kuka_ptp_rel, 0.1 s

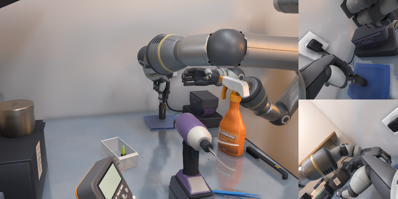R joints 57 -10 -47 109 -164 37 -95, 581 273 203, -9 100 3, 99 9 8, 51, tips 13 4 104, 17 68 105, 3 67 105, -10 68 102, -23 70 92. L joints -44 127 67 82 136 -60 -75, 720 234 89, 6 -2 -100, -5 100 -3, 4, tips 13 -31 105, 20 -48 105, 6 -47 106, -8 -36 47, -18 -35 43. Torso joints 118. Camera 229 1131 413, 50 -81 -30, -85 -52 0

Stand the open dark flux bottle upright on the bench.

L: PTP_REL {A1 -0.17, A2 -0.21, A3 -0.10, A4 0.35, A5 -0.21, A6 0.51, A7 -0.17}
L: GRIP(0.0)
